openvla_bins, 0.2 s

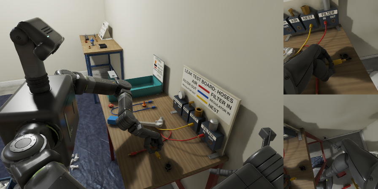R 262 266 524, -41 34 85, 79 60 14, 96, tips 15 -12 123, 21 106 124, 4 106 125, -13 107 122, -28 104 102. L 69 279 822, 22 97 10, -87 25 -43, 0, tips 19 -38 106, 19 -50 107, 7 -45 63, -10 -42 56, -22 -42 51. Base. Camera 1549, 0 -86 -51

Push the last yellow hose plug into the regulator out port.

128 128 128 128 128 128 255 128 128 128 128 128 128 128 128 128 128 128 128 128 128 128 132 96 130 115 93 119 0 128 127 127 128 128 128 128 128 128 128 128 128 128 128 128 128 128 128
